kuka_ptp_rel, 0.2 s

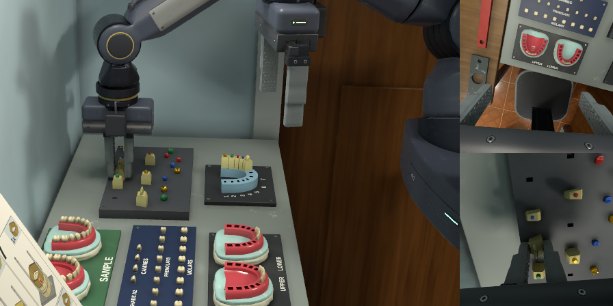R joints 2 63 -5 59 -18 58 105, 626 -240 34, 0 0 -100, -98 17 0, 17. L joints -29 26 -7 90 -16 73 29, 451 96 275, 0 0 -100, 0 -100 0, 110. Torso joints 519. Base. Camera 686 934 580, -19 -90 -40, -98 19 4

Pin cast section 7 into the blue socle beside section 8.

R: PTP_REL {A1 -0.08, A2 -0.50, A3 -0.01, A4 0.21, A5 0.04, A6 0.29, A7 -0.06}
R: GRIP(13.9)
